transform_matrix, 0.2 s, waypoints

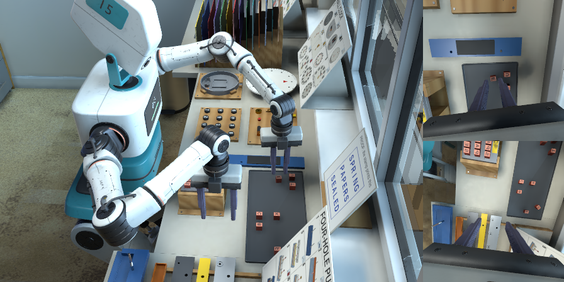R 380 -320 949, 0 0 -100, 100 1 0, 70. L 546 15 822, 0 0 -100, 99 14 0, 28. Base. Camera 518 -1254 1958, -12 77 -62, 99 12 -5
right matrix: -0.008 1.000 0.003 0.380 1.000 0.008 0.000 -0.320 0.000 0.003 -1.000 0.949; gripper: 0.070
left matrix: -0.138 0.990 0.002 0.546 0.990 0.138 -0.002 0.015 -0.002 0.001 -1.000 0.822; gripper: 0.028
base: 0.000 0.000 0.000

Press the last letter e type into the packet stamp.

left matrix: -0.141 0.990 0.001 0.546 0.990 0.141 -0.002 0.015 -0.002 0.001 -1.000 0.811
